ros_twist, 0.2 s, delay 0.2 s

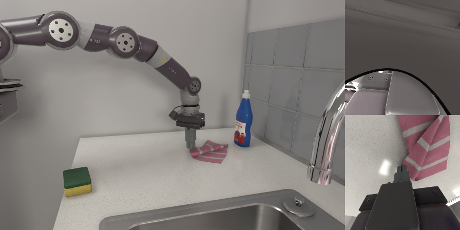R 165 -749 27, -1 -5 -100, -75 -66 5, 2. L 350 -27 289, 0 0 -100, 0 -100 0, 94. Camera -615 -454 347, 93 -27 -24, -27 -96 2

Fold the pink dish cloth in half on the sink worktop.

right_twist: {linear: {x: -0.005, y: 0.001, z: 0.003}, angular: {x: -0.02, y: -0.01, z: 0.00}}
right_gripper: {position: 0.003}
left_twist: {linear: {x: -0.002, y: 0.002, z: 0.000}, angular: {x: 0.00, y: 0.00, z: 0.00}}
left_gripper: {position: 0.094}
